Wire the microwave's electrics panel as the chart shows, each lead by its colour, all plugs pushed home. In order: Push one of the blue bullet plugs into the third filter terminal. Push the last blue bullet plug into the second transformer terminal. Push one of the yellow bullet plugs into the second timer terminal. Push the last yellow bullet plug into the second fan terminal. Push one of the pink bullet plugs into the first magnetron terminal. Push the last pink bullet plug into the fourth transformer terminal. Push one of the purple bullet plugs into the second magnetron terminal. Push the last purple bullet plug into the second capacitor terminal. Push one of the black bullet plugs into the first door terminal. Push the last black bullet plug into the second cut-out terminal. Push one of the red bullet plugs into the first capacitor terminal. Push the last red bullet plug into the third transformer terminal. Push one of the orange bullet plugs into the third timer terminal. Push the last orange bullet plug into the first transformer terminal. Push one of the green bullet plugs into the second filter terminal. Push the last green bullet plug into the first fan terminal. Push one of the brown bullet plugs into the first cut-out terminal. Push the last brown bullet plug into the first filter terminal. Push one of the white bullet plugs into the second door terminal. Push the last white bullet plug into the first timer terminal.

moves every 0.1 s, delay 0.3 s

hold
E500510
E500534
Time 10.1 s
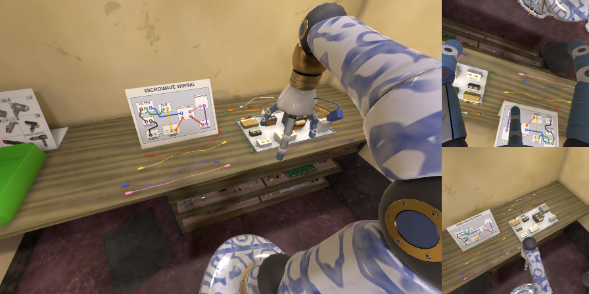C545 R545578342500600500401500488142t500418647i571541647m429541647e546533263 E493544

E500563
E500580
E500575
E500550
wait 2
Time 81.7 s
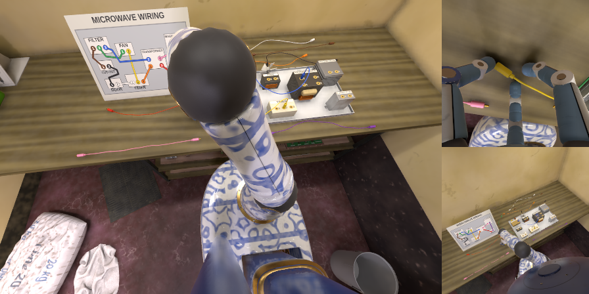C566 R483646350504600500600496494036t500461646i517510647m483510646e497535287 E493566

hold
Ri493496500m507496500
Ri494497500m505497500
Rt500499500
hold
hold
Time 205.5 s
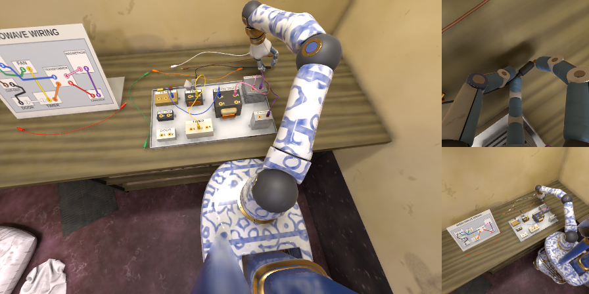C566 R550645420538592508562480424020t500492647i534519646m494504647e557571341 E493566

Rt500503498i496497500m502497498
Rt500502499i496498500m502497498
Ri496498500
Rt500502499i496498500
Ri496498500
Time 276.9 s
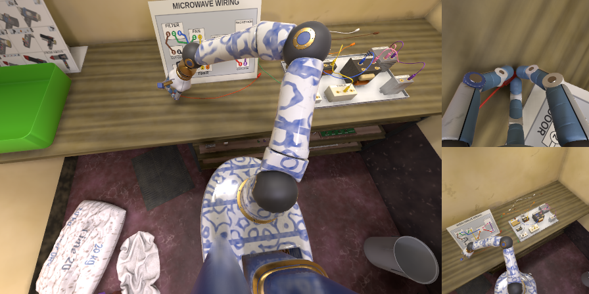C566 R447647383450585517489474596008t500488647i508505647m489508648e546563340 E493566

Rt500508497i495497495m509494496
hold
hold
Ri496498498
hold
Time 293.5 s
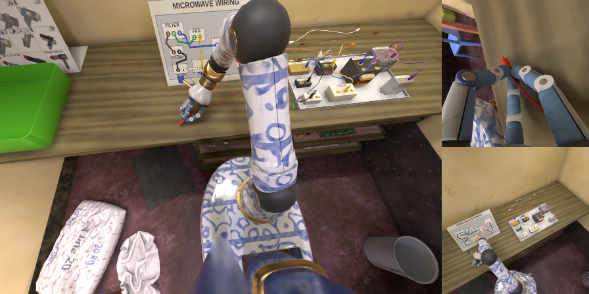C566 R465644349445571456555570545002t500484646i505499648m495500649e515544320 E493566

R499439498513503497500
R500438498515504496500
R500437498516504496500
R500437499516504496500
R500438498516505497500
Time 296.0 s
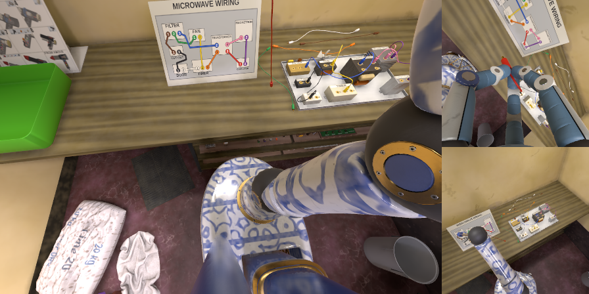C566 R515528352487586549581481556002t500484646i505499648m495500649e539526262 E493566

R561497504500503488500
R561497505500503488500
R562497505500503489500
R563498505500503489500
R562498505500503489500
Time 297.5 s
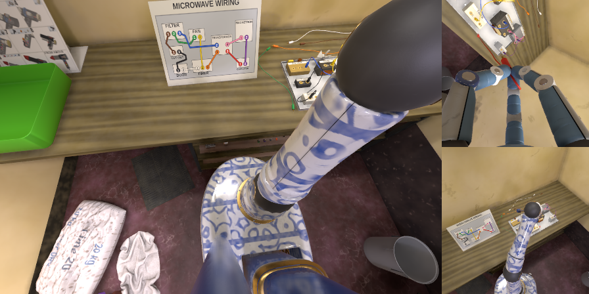C566 R613522358542577548566438541002t500484646i505499648m495500649e541527285 E493566

R555498503502502490500
R543498502502502493500
R529499502501501495500
R515499502
hold
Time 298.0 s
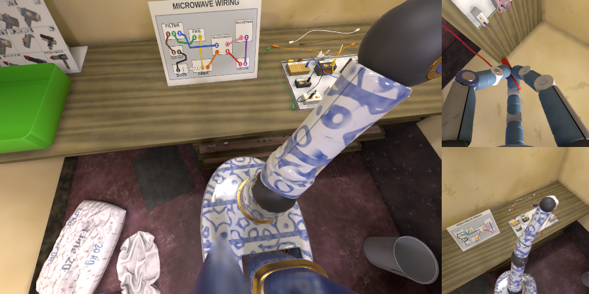C566 R643520360557568547557427538002t500484646i505499648m495500649e556534300 E493566

hold
hold
hold
hold
hold
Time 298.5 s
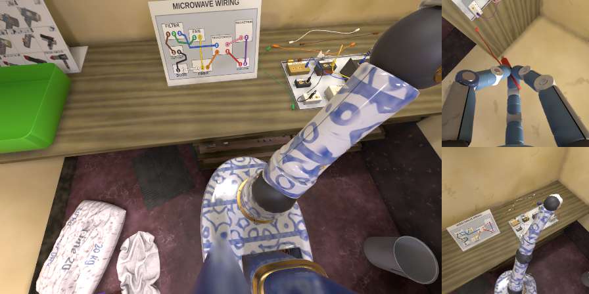C566 R649520360559566547554425537002t500484646i505499648m495500649e564537302 E493566

hold
hold
B500496500
B501491500
B502484500
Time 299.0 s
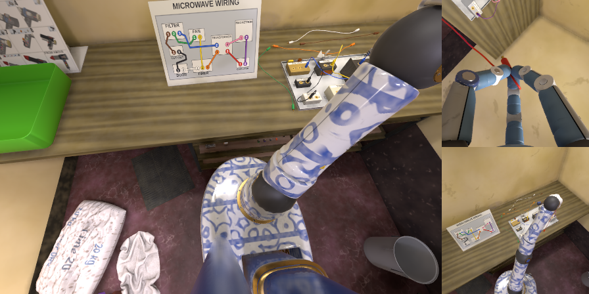C566 R649520360559566547554425537002t500484646i505499648m495500649e563537302 E493566

B503478500
B503472500
B503467500
B504461500
B505456500
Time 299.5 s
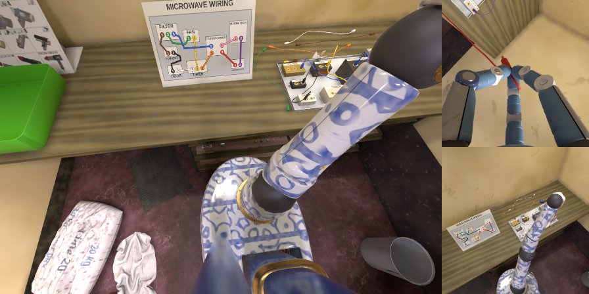C566 R649520360559566547554425537002t500484646i505499648m495500649e562537302 E493566

B506453500
B506449500
B506446500
B506442500
B506441500
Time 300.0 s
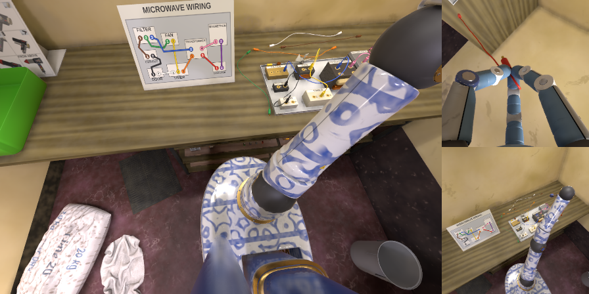C566 R649520360559566547554425537002t500484646i505499648m495500649e561537301 E493566

B507440500
B507439500
B507439500
B506439500
B506442500
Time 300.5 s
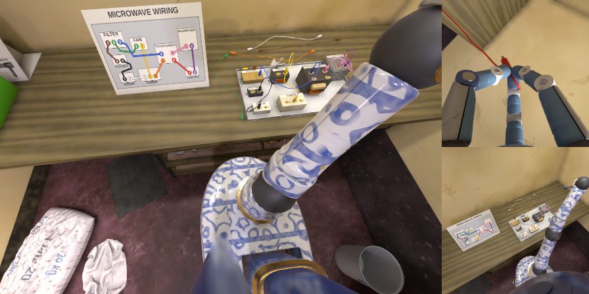C566 R649520360559566547554425537002t500484646i505499648m495500649e560537301 E493566

B506444500
B506447500
B506449500
B505454500
B505459500
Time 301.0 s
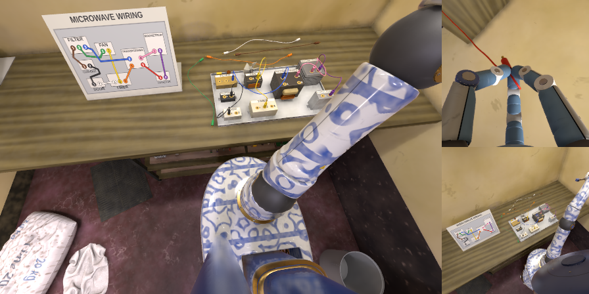C566 R649520360559566547554425537002t500484646i505499648m495500649e561537301 E493566

B504463500
B504468500
B503474500
B502480500
B501486500
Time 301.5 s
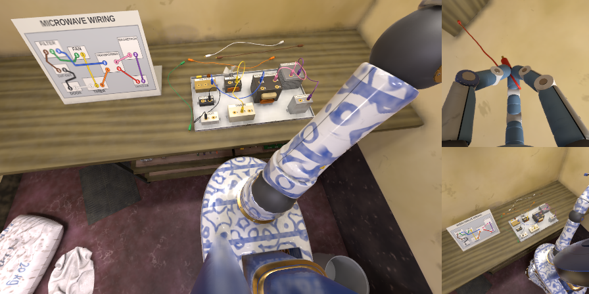C566 R649520360559566547554425537002t500484646i505499648m495500649e561537301 E493566

B501493500
hold
hold
hold
hold
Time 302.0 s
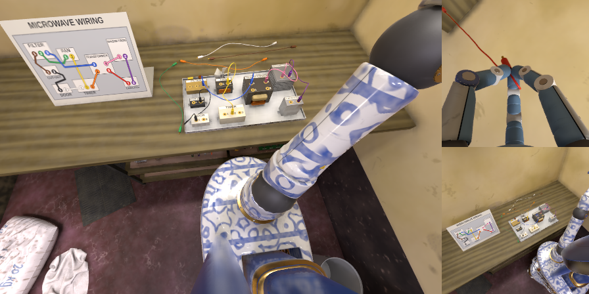C566 R649520360559566547554425537002t500484646i505499648m495500649e563537302 E493566

hold
hold
hold
hold
R496508500500500502500
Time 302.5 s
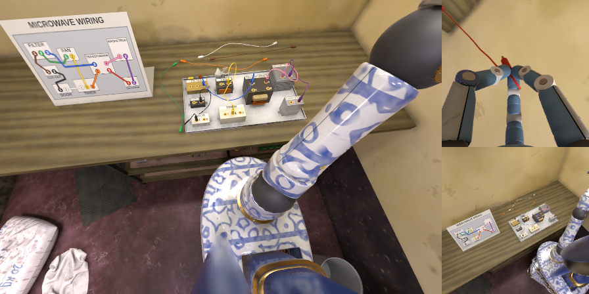C566 R649520360559566547554425537002t500484646i505499648m495500649e563537302 E493566

R492519499499501504500
R485532497498502506500
R481543496497502508500
R478550497496502509500
R478554497496502509500
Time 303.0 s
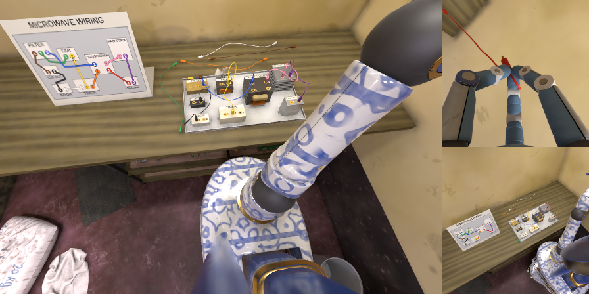C566 R647525360557568546557427537002t500484646i505499648m495500649e558535301 E493566

R480554498496502508500
R481552498496501507500
R481549499496501506500
R479546499496501505500
R475541499496500504500
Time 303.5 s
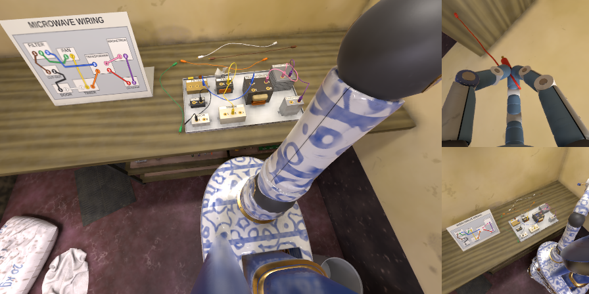C566 R636553359548578540568438539002t500484646i505499648m495500649e543528290 E493566

R470536500496500503500
R464530500496500503500
R460526500495501503500
R458525500496501503500
R457525500496501503500
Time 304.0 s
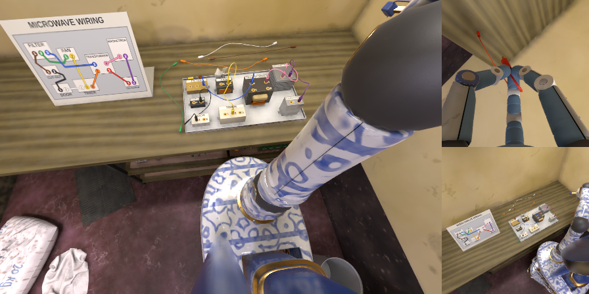C566 R623575359543583535572445542002t500484646i505499648m495500649e540526280 E493566

R456525499496500503500
R454526500496500502500
R454526500496501502500
R453527500495501503500
R452528500495500504500
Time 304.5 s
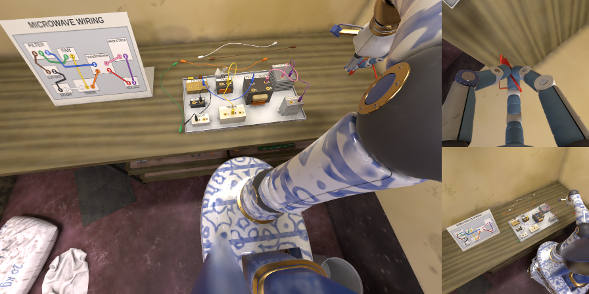C566 R600589358539587529575451545002t500484646i505499648m495500649e540525269 E493566

R453530500495500503500
R458533500496500503500
R466535500496501503500
R480531500496501503500
R493523501497500503500
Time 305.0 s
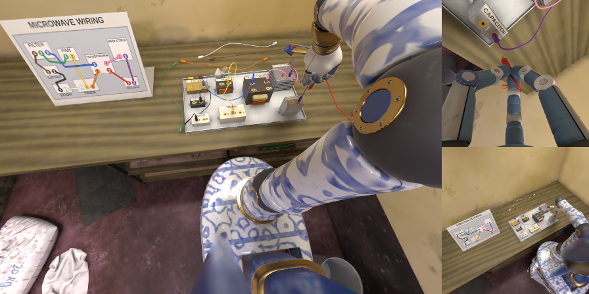C566 R575604358537591521577458548002t500484646i505499648m495500649e539525268 E493566

R500512500
hold
R500500499
R500500500
hold
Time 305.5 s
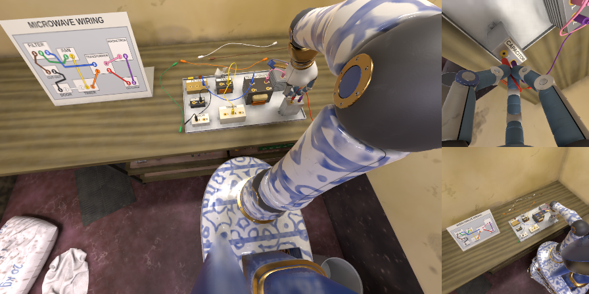C566 R568616358533593516579463549002t500484646i505499648m495500649e536525275 E493566

hold
hold
hold
hold
hold
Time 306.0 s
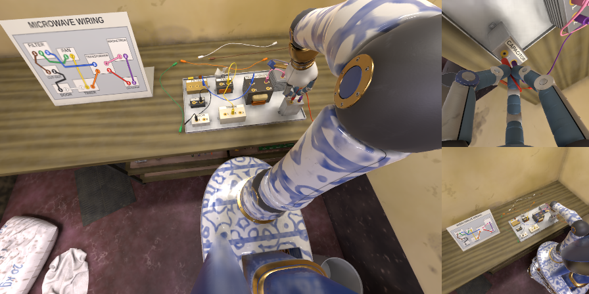C566 R568616358533593517579463549002t500484646i505499648m495500649e536525275 E493566

hold
hold
hold
hold
hold
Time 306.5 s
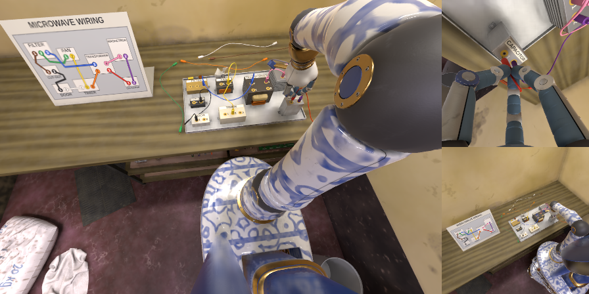C566 R568616358533593517579463549002t500484646i505499648m495500649e536525275 E493566

hold
hold
hold
hold
hold
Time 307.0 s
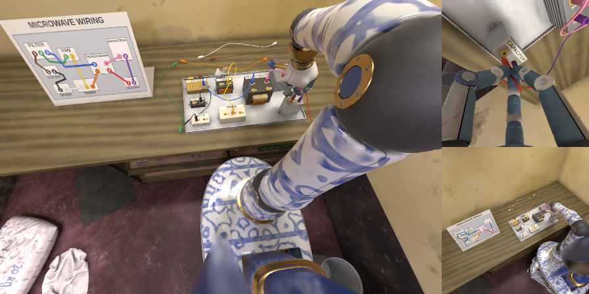C566 R568616358533593517579463549002t500484646i505499648m495500649e536525275 E493566

R498502501502500496500
R497505502503500493500
R497506501503500493500
R500505500502500495500
R501504500
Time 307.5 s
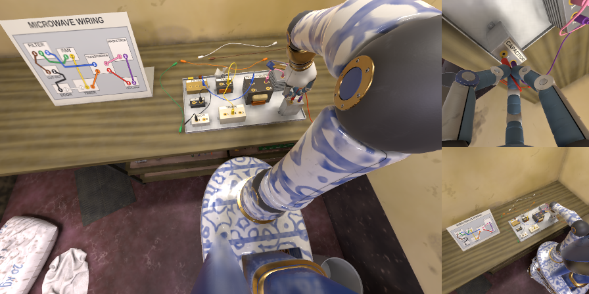C566 R567617359536591518577459549002t500484646i505499648m495500649e536525274 E493566

R502503500
R503503499
R503502499
R502502499
R502503500
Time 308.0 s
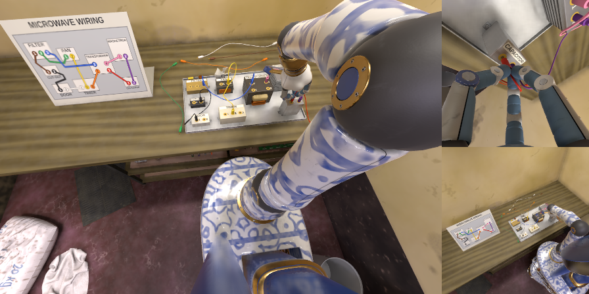C566 R568619359542589520575454548002t500484646i505499648m495500649e536525275 E493566

R501504500
R500504500
Rt500504498i486496492m515495491
R500503500i485495491m516494491
Rt500505498i484494491m517493490
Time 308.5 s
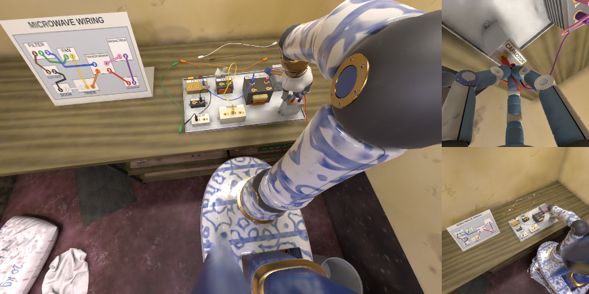C566 R569620359541589521575454548002t500484645i505499648m495500649e536525275 E493566

Rt500506498i482493490m518492489
Rt500507497i481493489m519492488
Ri480492488m520491487
Rt500508496i479492486m521491486
Rt500509496i478491486m522490485
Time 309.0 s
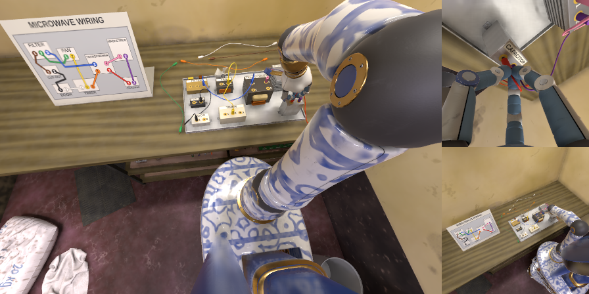C566 R568621359541589521575454548001t500485645i505499648m495500649e536525276 E493566

Ri478491485
hold
hold
hold
hold
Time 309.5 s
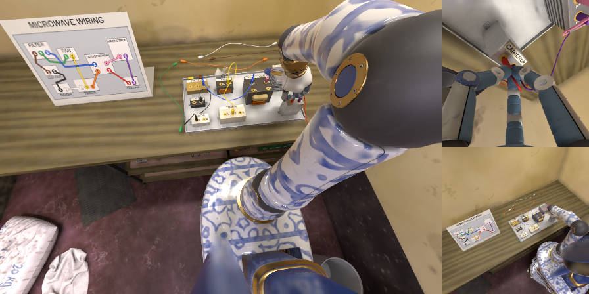C566 R568621359541589521575454548001t500485645i505499648m495500649e536525276 E493566

hold
hold
hold
hold
R501502500500500501500
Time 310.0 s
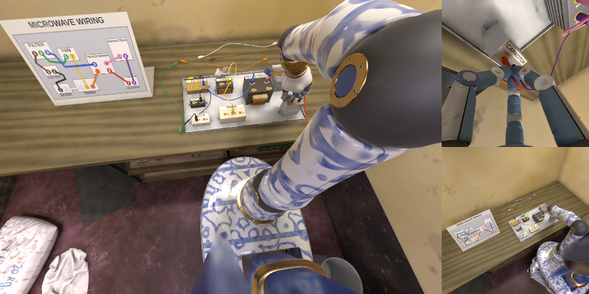C566 R568621359541589521575454548001t500485645i505499648m495500649e536525276 E493566

R500503499497500506500i481493487m520492487
R500504498493500512500t500506499i491499493m510497493
R501504498492500516500t500504501i502505498m499503497
R501503500492500517500t500502502i506505499m495504498
R502502501492500517500i507504500m494503499
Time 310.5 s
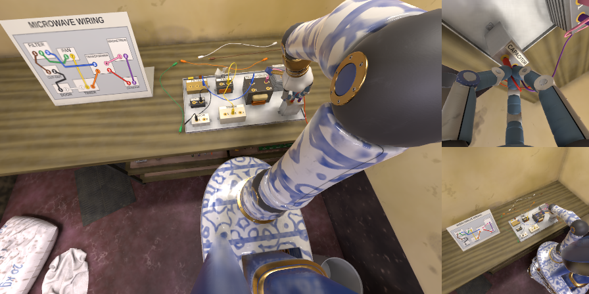C566 R568621358536591518577460549000t500486645i504500648m495501648e536525276 E493566

R502501502492500516500t500501501i506503500m495501499
R501500502495500510500i502501501
hold
R500500500500500501500i499499500m501500500
Rm501499501
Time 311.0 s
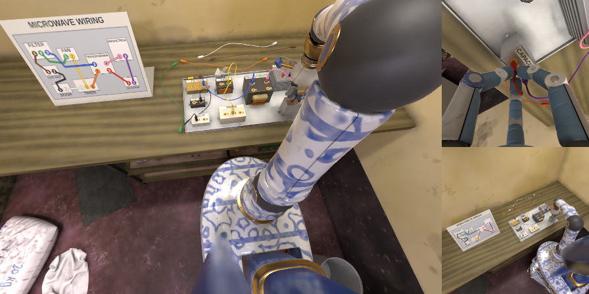C566 R568622358509599504585490552008t500489647i510506646m490506646e535527285 E493566

Rt500499500
hold
Rm501500500
hold
hold
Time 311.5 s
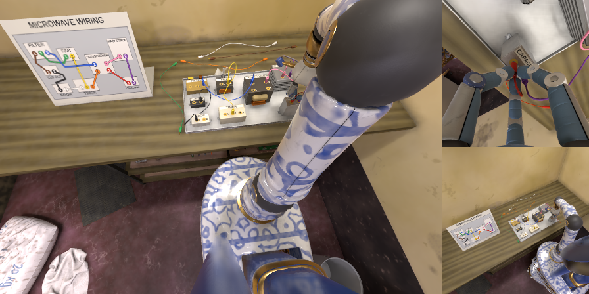C566 R568622358508600504585492553007t500489647i510506647m489506647e535527287 E493566

hold
hold
Rm501499499
hold
hold
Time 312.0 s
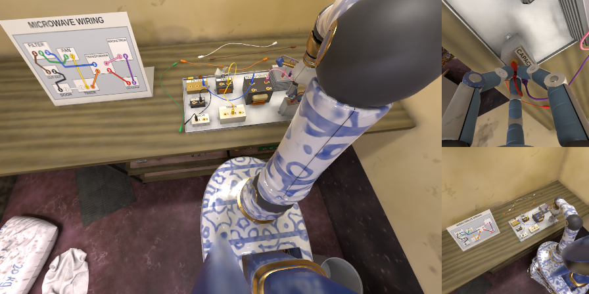C566 R568622358508600504585491553007t500489647i510506647m490506647e535527287 E493566

Rm501500500
Rt500505500i496498500m500501500
R500499500
Rt500500499i496498500
R500499500t500502499i499499499m501499499
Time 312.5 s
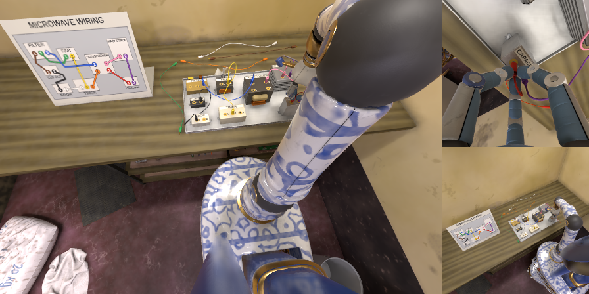C566 R568622358508600504585491553007t500489647i510506647m490506646e535527287 E493566

R500500500t500506497i494496496m506496497
R500503501t500509496i491495494m509494495
R500506501
R500508501t500508497i491495495m509494495
R500511500t500508496i490494494m510493494
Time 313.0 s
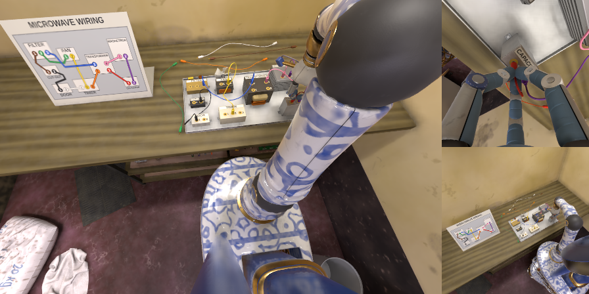C566 R568622358508600504585491553002t500492646i507504646m491506646e535527287 E493566

R500513500t500508496i489493493m512492493
R501514500t500508496m512491493
Rt500507497i491494495m510492494
R502508500t500504499i495496498m506494497
R502504500
